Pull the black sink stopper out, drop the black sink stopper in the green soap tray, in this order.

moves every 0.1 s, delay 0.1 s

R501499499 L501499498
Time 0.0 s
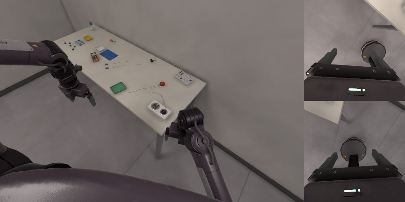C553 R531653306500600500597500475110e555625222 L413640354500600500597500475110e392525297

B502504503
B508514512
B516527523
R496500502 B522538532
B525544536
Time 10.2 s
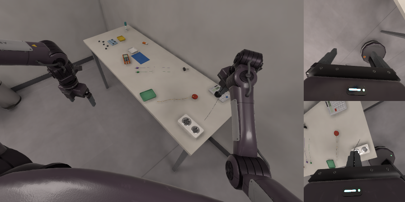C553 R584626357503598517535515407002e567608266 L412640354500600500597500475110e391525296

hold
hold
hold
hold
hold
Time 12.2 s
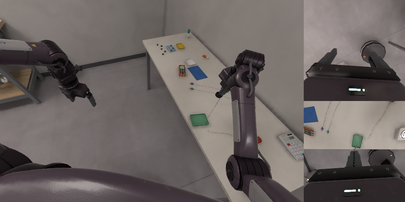C553 R585626356503598517535515407002e568609265 L413640353500600500597500475110e391525295

hold
hold
hold
hold
hold
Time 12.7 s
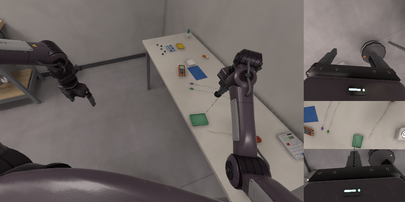C554 R584626357504598517535515407002e568608265 L412640354501600500597499475110e392525296

hold
hold
hold
R499499500
hold
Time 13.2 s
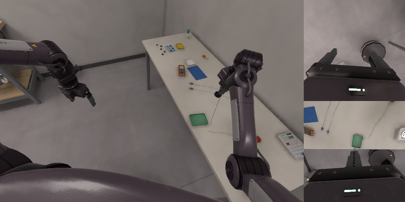C553 R584626357503598517535515407002e567608266 L412640354500600500597500475110e391525296

hold
hold
hold
hold
hold
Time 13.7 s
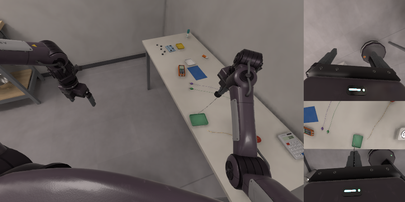C553 R584626357503598517535515407002e567608266 L412640354500600500597500475110e391525296

hold
hold
hold
hold
hold
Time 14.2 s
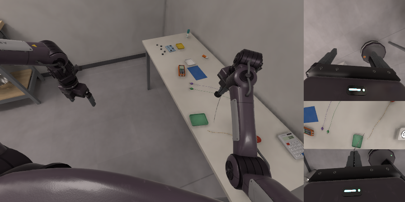C553 R584626357503598517535515407002e567608266 L412640354500600500597500475110e391525296

hold
hold
R498508502
R495518506
R495528506500500499500
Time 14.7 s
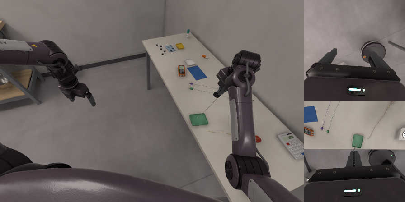C553 R583629358503599517535515407002e567608266 L412640354500600500597500475110e391525296

R497536504501501498500
R499542501502501498500
R500544499502500498500
R501545498502500497500
R501545498501501497500
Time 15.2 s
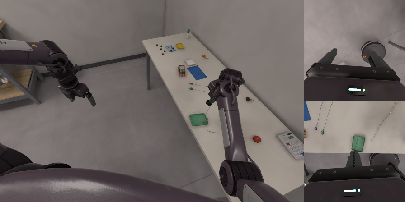C553 R582651360507598518535515407002e563612263 L412640354500600500597500475110e391525296

R501545499501501497500
R500545499502501497500
R500544499
R500542499502500498500
R498537499501500498500
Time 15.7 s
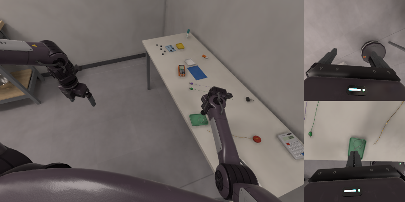C553 R582677360512597520534515407002e560613260 L412640354500600500597500475110e391525296

R494531499501500498500
R490524500
R488521499
R489516499
R491512500
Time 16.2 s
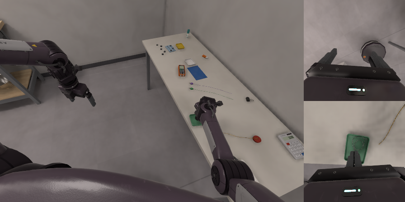C553 R577692361515597521534515407002e557612263 L412640354500600500597500475110e391525296

R495506500
R499501498
hold
hold
hold
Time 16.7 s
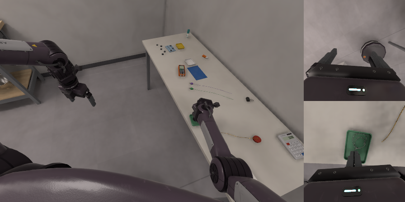C553 R575695361514597521534515407002e556610265 L412640354500600500597500475110e391525296

hold
hold
R500498498
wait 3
R501502499
R501505499
